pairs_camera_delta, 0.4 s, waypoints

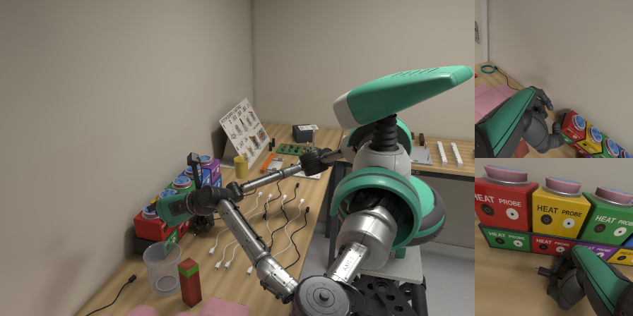R -148 293 1444, -23 97 7, -82 -23 53, 0, tips 17 37 106, 19 52 108, 7 44 64, -9 41 58, -21 40 52. L -188 121 1009, -20 5 98, 92 -33 20, 15, tips 18 -26 107, 17 -68 107, 6 -43 74, -10 -40 67, -21 -39 60. Base. Camera 895, -4 -90 -43

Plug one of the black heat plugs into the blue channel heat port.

R: position x=+18 y=-74 z=+0 rotation rx=-2.7 ry=+14.6 rz=+6.2 grip=+1 thumb thumb_x=+1 thumb_y=+8 thumb_z=-4 index index_x=+2 index_y=-8 index_z=-5 middle middle_x=+0 middle_y=+1 middle_z=-1 ring ring_x=-1 ring_y=+3 ring_z=-2 little little_x=+0 little_y=+1 little_z=-1 | L: position x=+0 y=+0 z=-1 grip=-1 thumb thumb_x=+0 thumb_y=+0 thumb_z=+0 index index_x=+0 index_y=+0 index_z=+1 middle middle_x=+0 middle_y=+1 middle_z=+0 ring ring_x=+0 ring_y=+0 ring_z=-1 little little_x=+0 little_y=-1 little_z=+0 | base forward=+0 left=+0 turn_left=-0.1
